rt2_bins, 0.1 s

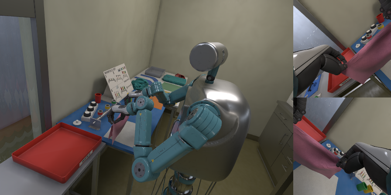R 443 -108 205, 24 0 -97, 97 -1 24, 0, tips 11 48 119, 20 39 121, 5 62 124. L 444 94 204, 24 -1 -97, -97 1 -24, 0, tips 19 -45 121, 24 -60 125, 4 -54 124. Base. Camera 141 800 724, 20 -89 -41, -94 -29 17

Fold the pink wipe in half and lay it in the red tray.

0 128 128 128 128 128 128 255 128 128 128 128 128 128 128 128 128 128 128 128 128 128 128 255 128 128 128 128 128 128 128 128 128 129 143 128
